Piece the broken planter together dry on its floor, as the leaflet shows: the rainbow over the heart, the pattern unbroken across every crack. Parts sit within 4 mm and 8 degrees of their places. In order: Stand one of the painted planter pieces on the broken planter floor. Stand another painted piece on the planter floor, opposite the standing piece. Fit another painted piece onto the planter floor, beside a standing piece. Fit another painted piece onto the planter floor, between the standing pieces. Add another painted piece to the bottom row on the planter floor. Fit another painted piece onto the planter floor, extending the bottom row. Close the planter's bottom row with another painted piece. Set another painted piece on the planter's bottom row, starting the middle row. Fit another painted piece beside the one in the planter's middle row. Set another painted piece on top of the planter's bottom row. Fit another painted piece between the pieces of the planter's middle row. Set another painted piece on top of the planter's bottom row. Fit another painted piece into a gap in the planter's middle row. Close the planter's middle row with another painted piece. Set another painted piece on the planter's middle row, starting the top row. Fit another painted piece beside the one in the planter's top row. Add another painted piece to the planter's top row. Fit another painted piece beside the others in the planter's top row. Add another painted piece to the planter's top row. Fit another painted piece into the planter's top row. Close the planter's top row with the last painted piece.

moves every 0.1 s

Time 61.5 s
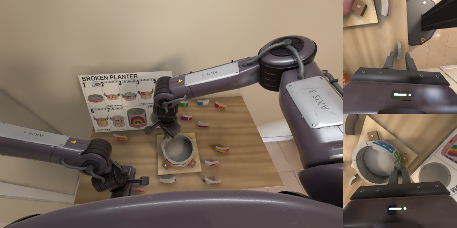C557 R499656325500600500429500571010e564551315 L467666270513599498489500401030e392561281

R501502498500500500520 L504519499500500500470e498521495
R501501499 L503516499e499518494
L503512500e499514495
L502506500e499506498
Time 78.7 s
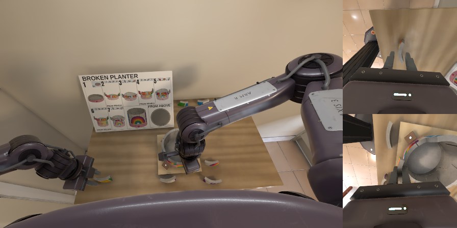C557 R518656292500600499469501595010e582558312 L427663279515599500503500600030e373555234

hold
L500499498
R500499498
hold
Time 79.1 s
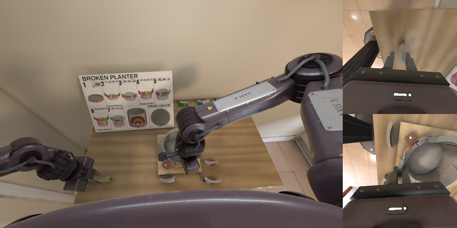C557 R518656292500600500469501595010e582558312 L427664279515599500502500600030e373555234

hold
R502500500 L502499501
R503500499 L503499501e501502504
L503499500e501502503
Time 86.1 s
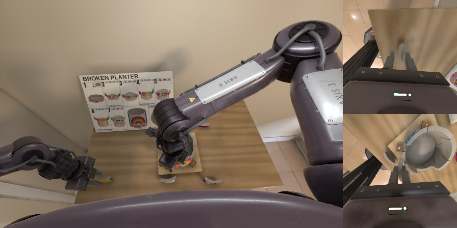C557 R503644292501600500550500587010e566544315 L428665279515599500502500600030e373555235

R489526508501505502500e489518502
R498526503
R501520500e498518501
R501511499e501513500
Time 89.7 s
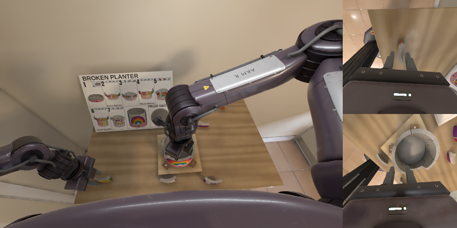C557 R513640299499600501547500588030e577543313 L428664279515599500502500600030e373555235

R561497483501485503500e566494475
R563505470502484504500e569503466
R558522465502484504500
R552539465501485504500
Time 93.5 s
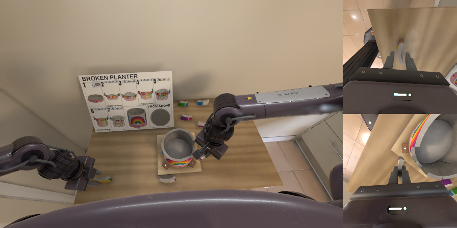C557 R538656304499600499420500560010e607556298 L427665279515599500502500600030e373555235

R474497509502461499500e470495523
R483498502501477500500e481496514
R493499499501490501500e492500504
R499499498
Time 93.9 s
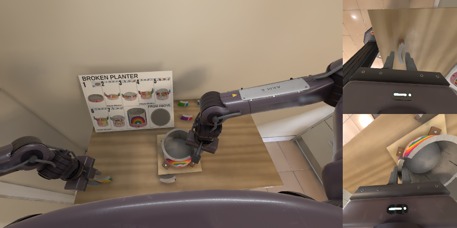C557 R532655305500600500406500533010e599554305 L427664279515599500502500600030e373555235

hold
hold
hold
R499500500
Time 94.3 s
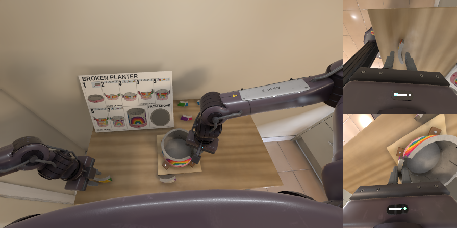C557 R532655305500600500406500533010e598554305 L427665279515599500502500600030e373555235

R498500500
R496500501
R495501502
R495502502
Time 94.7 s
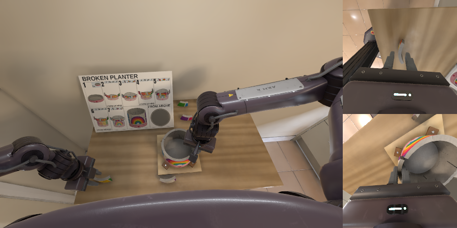C557 R529656306500600500406500533010e596555306 L427665279515599500502500600030e373555235

R495502502
R497502501
R499502500500500499500
R501502499
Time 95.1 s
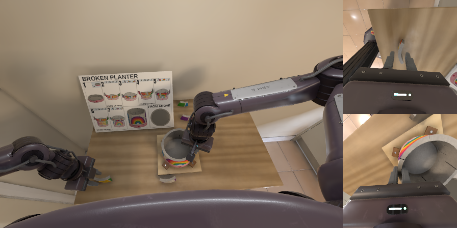C557 R528657307501600500405501533010e594556307 L427665279515599500502500600030e373555235

R501502499500500500520
hold
hold
hold
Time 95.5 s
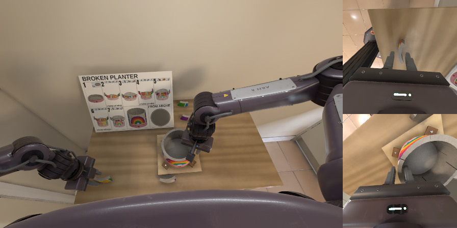C557 R528657307501600500406501533024e594556307 L427665279515599500502500600030e373555235

hold
hold
hold
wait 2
R501488499
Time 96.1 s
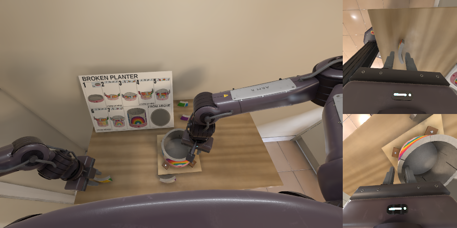C557 R528657307501600500406501533030e594556307 L427665279515599500502500600030e373555235

R501474501500501500500
R499464511500506501500
R498461525500512502500e505471497
R497472544500521504500e501474498
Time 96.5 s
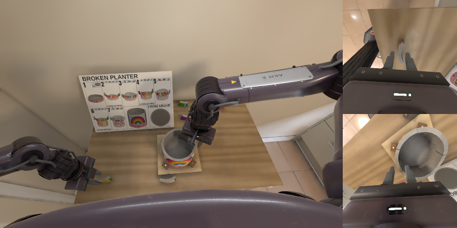C557 R527645311500600500408500539030e596547306 L427665279515599500502500600030e373555235

R495487560500529505500e495490502
R495496569500533506500e491502505
R495499572501534506500
R495499572502535506500
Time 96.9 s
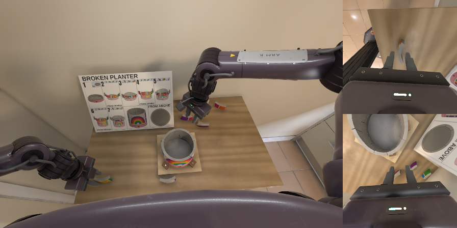C557 R525640338492600502434493575030e592546308 L427664279515599500502500600030e373555235

R495501571503535505500
R495513571504534504500
R496527568505533504500
R497541555505527503500e456531511
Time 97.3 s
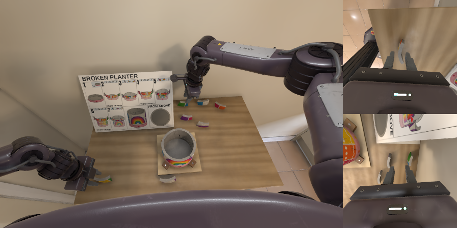C557 R522645374488598512488486598030e578554313 L427664279515599500502500600030e373555235

R498549539504519502500e456533506
R500543520503510501500e467529501
R501531506502504500500e479521498
R501516499
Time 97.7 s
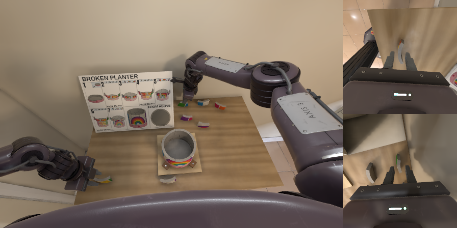C557 R522664385489598518507483598030e565565314 L428665279515599500502500600030e373555234

hold
hold
hold
R501504499
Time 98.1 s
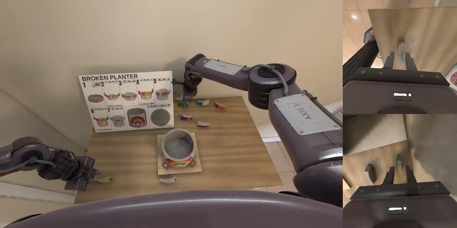C557 R521665385489598518507483598030e565566314 L427664279515599500502500600030e373555234

R500509499
R499514498500500501500
R499517499500500501470
R499515499
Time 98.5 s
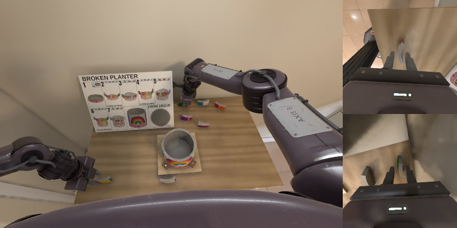C557 R521671385489598518507483598030e561570313 L427664279515599500502500600030e373555234

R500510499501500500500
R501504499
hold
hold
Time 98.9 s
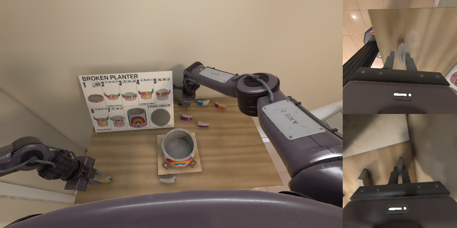C557 R520673386488598519507482598010e559572313 L428664279515599500502500600030e373555235

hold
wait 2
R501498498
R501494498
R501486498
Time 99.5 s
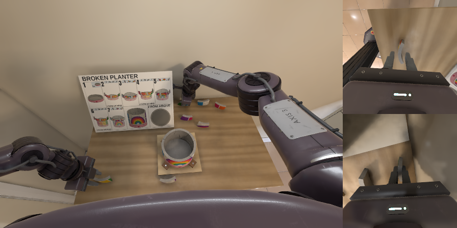C557 R520672385489598518507482598010e560571312 L428664279515599500502500600030e373555234

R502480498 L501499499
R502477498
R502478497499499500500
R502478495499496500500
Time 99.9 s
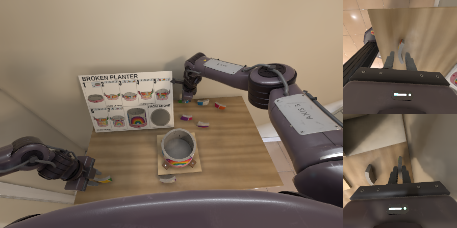C557 R520663385488598518505483598011e564566314 L427664279515599500502500600030e373555234

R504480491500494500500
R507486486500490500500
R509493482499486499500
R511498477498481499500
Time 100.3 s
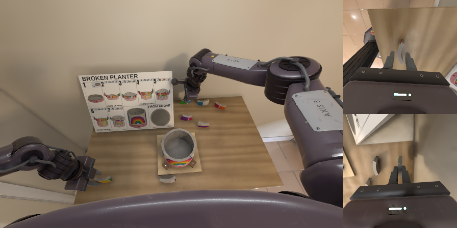C557 R523658379487598515487483598010e573561313 L427664279515599500502500600030e373555234

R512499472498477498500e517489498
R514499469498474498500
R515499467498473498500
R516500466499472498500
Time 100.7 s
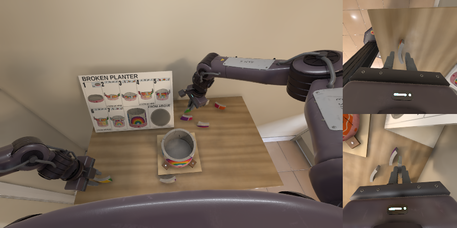C557 R529658366486599507449487585010e583556311 L427665279515599500502500600030e373555234

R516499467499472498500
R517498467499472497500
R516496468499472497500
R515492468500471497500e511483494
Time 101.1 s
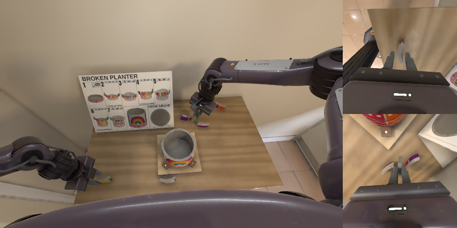C557 R536657352488599500417490556010e592551308 L427664279515599500502500600030e373555235

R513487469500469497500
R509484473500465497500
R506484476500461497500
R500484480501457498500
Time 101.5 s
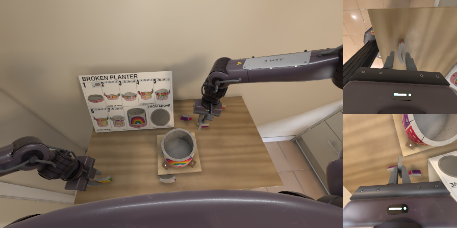C557 R539650340494600496400494502010e595542306 L427665279515599500502500600030e372555235

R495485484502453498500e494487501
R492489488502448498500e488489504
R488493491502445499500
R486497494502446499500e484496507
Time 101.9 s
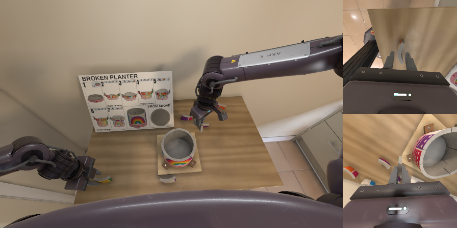C557 R535646336499600497429497429010e591536307 L427664279515599500502500600030e373555235

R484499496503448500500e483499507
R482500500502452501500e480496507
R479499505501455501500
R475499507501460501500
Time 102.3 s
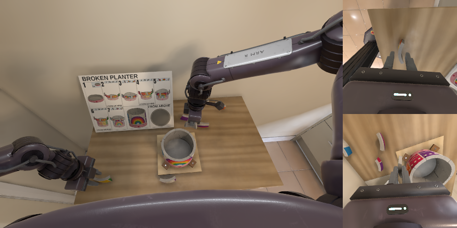C557 R526646337500600499494499400010e582535310 L427665279515599500502500600030e373555235

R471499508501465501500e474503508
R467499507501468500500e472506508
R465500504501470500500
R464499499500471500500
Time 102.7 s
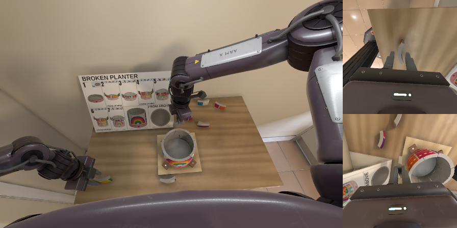C557 R511646339500600500541500409010e570535313 L427664279515599500502500600030e373555235

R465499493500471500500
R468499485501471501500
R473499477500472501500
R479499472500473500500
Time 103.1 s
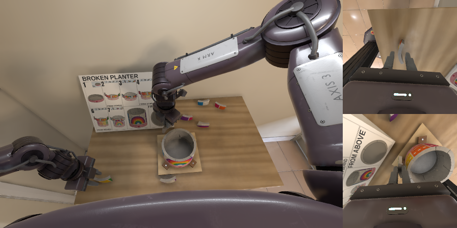C557 R497646332500600500576500435010e557533313 L428664279515599500502500600030e373555235

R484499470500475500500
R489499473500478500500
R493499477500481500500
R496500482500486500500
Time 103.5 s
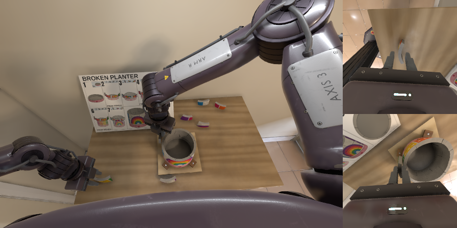C557 R492646321500600500593500463010e551531312 L428664279515599500502500600030e373555235

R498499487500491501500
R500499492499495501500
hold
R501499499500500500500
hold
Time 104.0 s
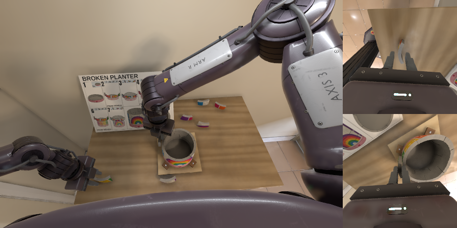C557 R492646319500600500595500469010e551530312 L428664279515599500502500600030e373555235

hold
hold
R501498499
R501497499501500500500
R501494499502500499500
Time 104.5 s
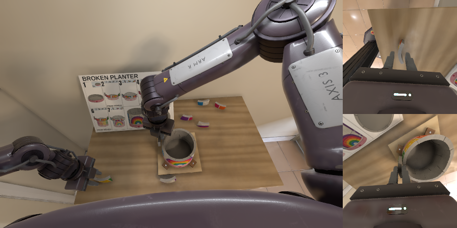C557 R491646319500600501595500469010e551529311 L428664279515599500502500600030e373555235

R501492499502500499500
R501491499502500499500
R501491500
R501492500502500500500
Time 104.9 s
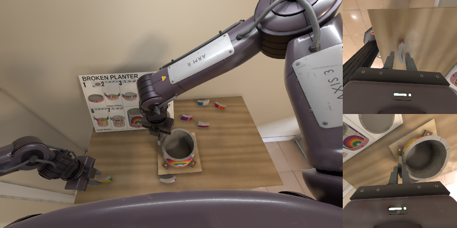C557 R491642319501600503595500469010e550527311 L428664279515599500502500600030e373555235

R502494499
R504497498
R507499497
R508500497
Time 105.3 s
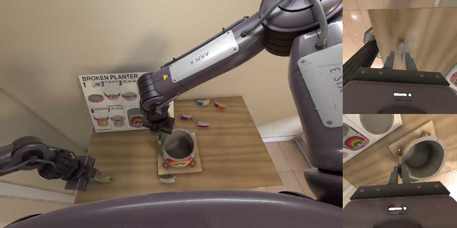C557 R493641318501600505595500469010e552526310 L428664279515599500502500600030e373555235

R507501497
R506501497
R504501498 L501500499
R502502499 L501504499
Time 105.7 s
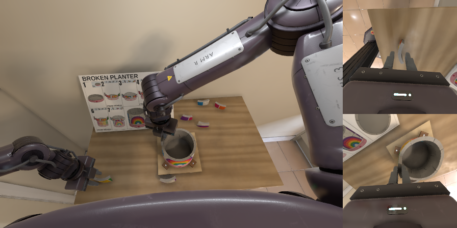C557 R495641318501600505595500469010e553526310 L428664279515599500502500600030e373555235

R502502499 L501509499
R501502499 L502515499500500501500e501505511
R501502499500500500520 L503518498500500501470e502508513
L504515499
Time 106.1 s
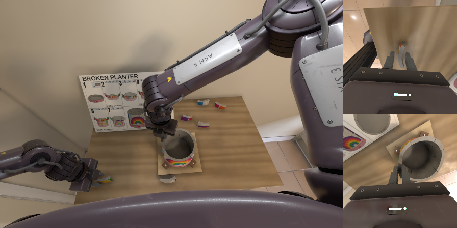C557 R495643318501600504595500469010e553526311 L428671279514599500502500600030e374558239

L503511500
L502506499
hold
hold
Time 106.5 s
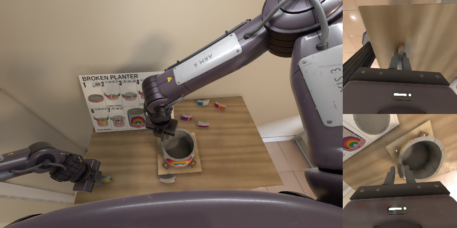C557 R495643318501600504595500469030e553526311 L429674279514599500503500600010e374559241

hold
hold
hold
R502494500500501500500 L501486498
R505488502500502500500 L501468499500501500500
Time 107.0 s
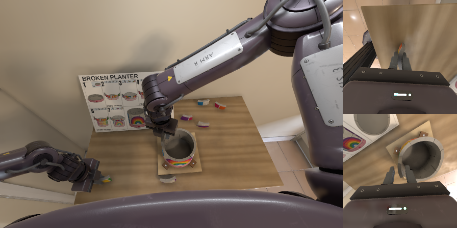C557 R495641318501600504595500468030e553526310 L429670279514599500503500600010e374558239

R513484508500507500500 L504448502500504500500
R524483515500514501500 L509434505499508500500
R537487526499521501500 L518432512499518501500
R548494536499527501500 L528439520500529502500
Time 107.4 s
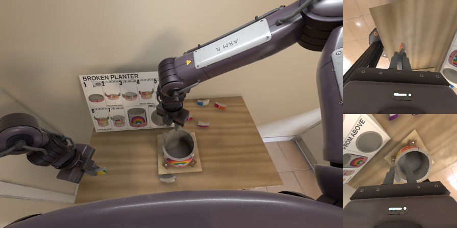C556 R507635328501600503584501445030e564523310 L434642284513599498523499597010e373554236

R554499541499531501500 L536461529500540503500e514485571
R554500541499532501500e539513497 L542484535500547503500
R555500542499533501500e539522497 L548496538501552502500e539480587
R556499542499534501500e535524496 L551498537503553501500e552470577
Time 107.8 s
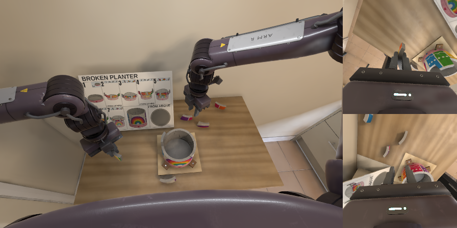C557 R531635346501600501547500412030e583528307 L453636299505599491583501556010e384547269

R558499541500534501500 L550498536504554501500e560464564
R557499541500534501500e518517497 L550498535503554500500e562474552
R556502542500534501500e512522500 L551499535503554499500e562485541
R555508542500533501500 L552499536503554499500
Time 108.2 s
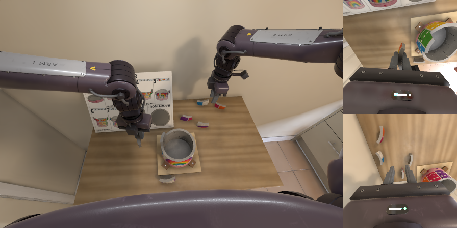C557 R552636363499600500502500400030e592537306 L471636313499600493599500487010e410535294

R551524540500531501500 L552499536503554498500
R545541536501528501500 L552500535503553497500
R533550526501521500500 L547503528503548498500
R520551516502513500500 L542507519502542498500
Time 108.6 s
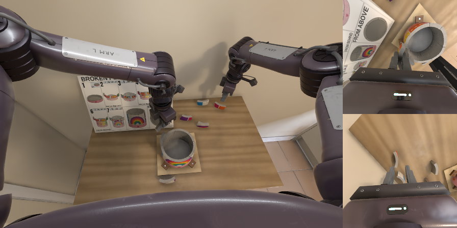C557 R574655380497600500459499409030e586551309 L496637329498600499554500416010e434532301

R508542507502506500500 L530515510501530498500
R500530501 L518521504501518498500
R496515499 L507518500501509499500
L501512499
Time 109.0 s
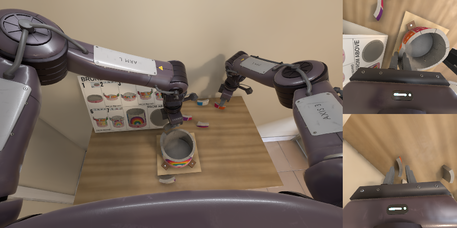C557 R575666381497600501456500410030e579563311 L504645332499600500532500405010e446536303

R498499498 L499505499
hold
hold
hold
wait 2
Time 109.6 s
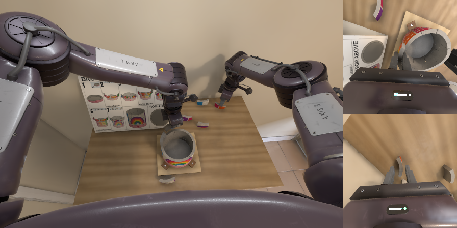C557 R575666382497600502456500410030e579563311 L504645332499600500532500405010e446537304

R498498496 L498500498
R497498495 L497500497
hold
hold
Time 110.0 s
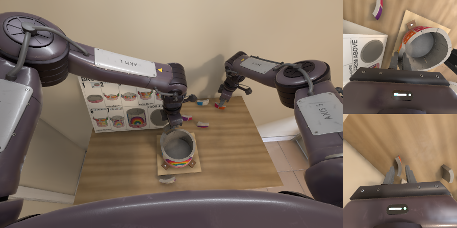C557 R575666381497600502456500410030e580562311 L504646331500600500532500405010e445537304

hold
L499499497
L500499496
L501499495
L501499493500500499500
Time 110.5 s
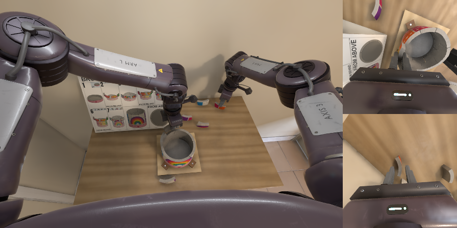C557 R575666381497600502456500410030e580562311 L504646330499600500532500405010e446537304

L501500492
R499499497 L501501493
R499502497 L501502495
R499506497
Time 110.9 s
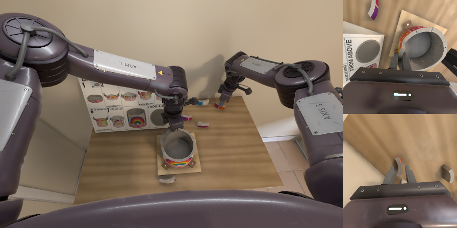C557 R575667381497600502456500410030e579563311 L505646328500600500532500405010e445538304

R499511497 L499501499
R499513498500500499470 L499501499500501500520
R499511498 L499501499
R498508497
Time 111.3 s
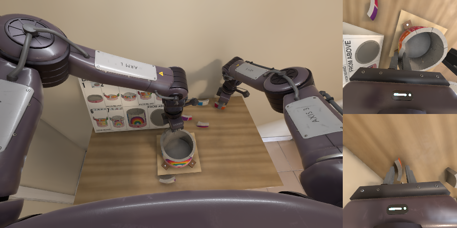C557 R574673381498600501456500410026e575568311 L505647328500600500531500405010e445538304

R499503497
R499500497
hold
hold
